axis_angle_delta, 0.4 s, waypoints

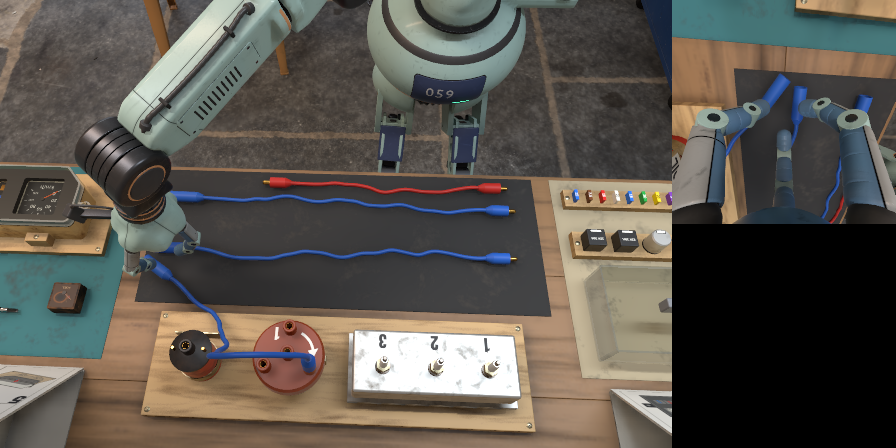R 487 -479 57, -4 -16 -99, -90 44 -3, 36, tips 0 -26 147, 22 13 147, -23 13 147. Base. Camera 811 -193 772, -46 -3 -89, -4 100 -1

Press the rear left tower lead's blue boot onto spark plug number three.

position: 0.9 -0.6 -1.1; rotation: -0.04 -0.11 -0.99 2.2; gripper: 3.7; thumb: 0.0 0.0 0.0; index: 0.0 0.0 0.0; middle: 0.0 0.0 0.0
base: 0.0 0.0 0.0
